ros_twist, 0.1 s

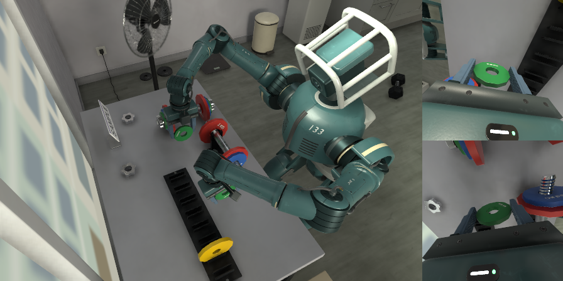R 479 -216 966, 2 0 -100, -100 -1 -2, 73. L 448 71 935, -30 0 -95, 95 0 -30, 73. Base. Camera 698 468 1732, -29 -59 -75, -90 44 1

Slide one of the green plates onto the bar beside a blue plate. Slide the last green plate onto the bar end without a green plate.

right_twist: {linear: {x: -0.124, y: -0.163, z: 0.016}, angular: {x: -0.02, y: 0.03, z: -0.05}}
right_gripper: {position: 0.057}
left_twist: {linear: {x: -0.215, y: -0.083, z: -0.008}, angular: {x: 0.02, y: 0.53, z: 0.03}}
left_gripper: {position: 0.057}
cmd_vel: {linear: {x: 0.000, y: 0.000}, angular: {z: 0.00}}
